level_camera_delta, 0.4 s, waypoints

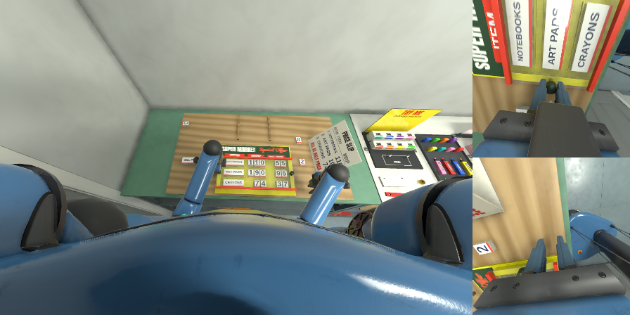R 379 778 209, 0 100 0, -3 0 -100, 24. L -94 779 315, 0 100 0, -11 0 -99, 21. Base. Camera 1667, 0 90 44, 100 0 0

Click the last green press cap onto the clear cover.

R500500500 L500508502500500500491 B500500500
